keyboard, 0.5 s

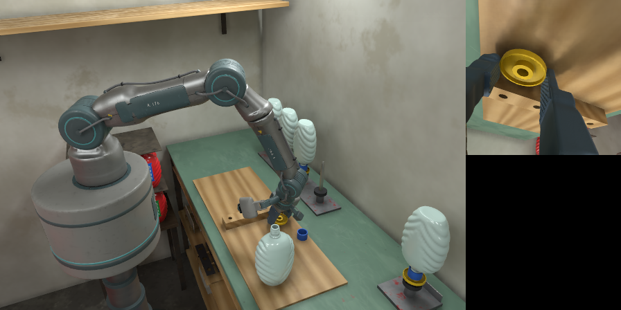R 103 835 999, -22 90 37, -86 0 -52, 56. Base. Camera 867, -2 49 87, 100 5 0

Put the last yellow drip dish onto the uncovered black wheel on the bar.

> d27 r89 w14 e2 l3 x10
